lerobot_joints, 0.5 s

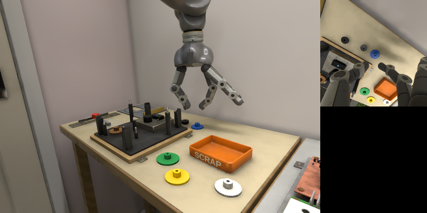R joints -5 36 -27 84 -4 75 27, 660 -141 887, 1 0 -100, 29 -96 0, 25, tips 0 -25 176, 30 123 158, 0 23 178, -30 124 158. Torso joints 625. Camera 138 -383 1028, 79 56 -25, 57 -82 -7
{"j1.pos": -4.8, "j2.pos": 36.2, "j3.pos": -26.6, "j4.pos": 83.7, "j5.pos": -3.9, "j6.pos": 75.2, "j7.pos": 27.1, "grip.pos": 16, "thumb_x.pos": 0.0, "thumb_y.pos": -25.3, "thumb_z.pos": 176.2, "index_x.pos": 30.3, "index_y.pos": 123.1, "index_z.pos": 158.5, "middle_x.pos": 0.0, "middle_y.pos": 22.7, "middle_z.pos": 178.3, "ring_x.pos": -30.3, "ring_y.pos": 123.9, "ring_z.pos": 157.6, "t1.pos": 624.5}

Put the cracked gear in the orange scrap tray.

{"j1.pos": -6.0, "j2.pos": 21.7, "j3.pos": -16.5, "j4.pos": 98.8, "j5.pos": -12.9, "j6.pos": 70.9, "j7.pos": -9.3, "grip.pos": 16, "thumb_x.pos": 0.0, "thumb_y.pos": -24.9, "thumb_z.pos": 175.5, "index_x.pos": 30.3, "index_y.pos": 125.1, "index_z.pos": 156.9, "middle_x.pos": 0.0, "middle_y.pos": 22.7, "middle_z.pos": 178.3, "ring_x.pos": -30.3, "ring_y.pos": 124.7, "ring_z.pos": 156.7, "t1.pos": 624.4}
